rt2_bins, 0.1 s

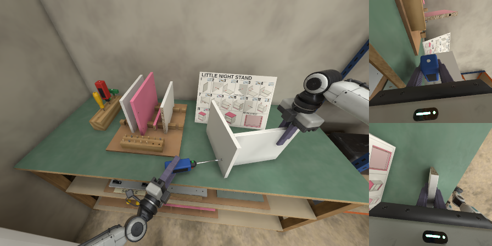R 547 -344 150, 0 0 -100, -97 -26 0, 15. L 456 71 58, 92 -38 0, 0 1 100, 42. Base. Head 6 43. Camera 152 8 586, 72 7 -69, 10 -100 0

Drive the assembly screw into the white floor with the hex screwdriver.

0 128 128 128 128 128 128 255 128 128 128 128 128 128 192 128 128 128 128 128
